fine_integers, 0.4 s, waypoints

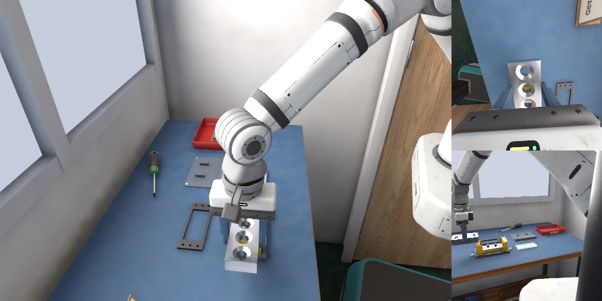R 480 462 904, 0 0 -100, 96 29 -1, 57. Camera 318 852 1371, 38 -76 -54, -90 -43 -3
48027,46166,90447,-18767,-25175,81,5656

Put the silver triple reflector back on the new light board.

51274,35201,90117,-18774,-25188,163,5269
